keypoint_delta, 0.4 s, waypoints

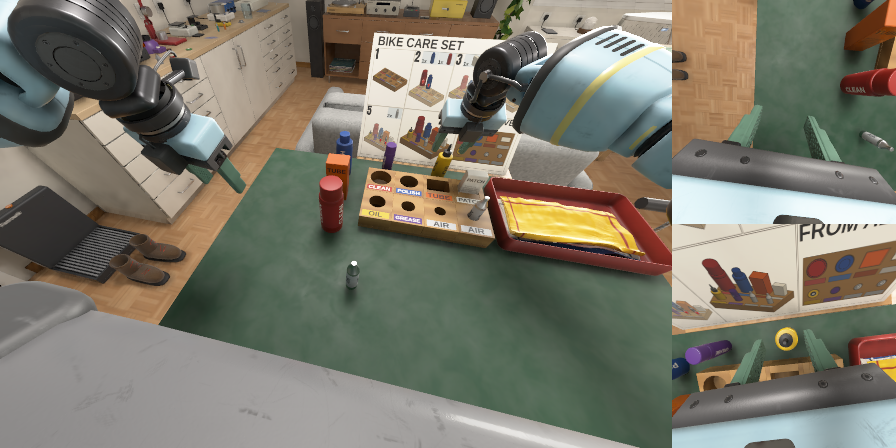R 280 319 490, 5 93 37, 99 0 -14, 54. L -196 257 295, 9 97 24, 94 0 -35, 60. Base. Head 12 52. Camera 416, 0 79 61, 100 0 0

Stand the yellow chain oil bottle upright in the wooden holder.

R503518506 B500500500
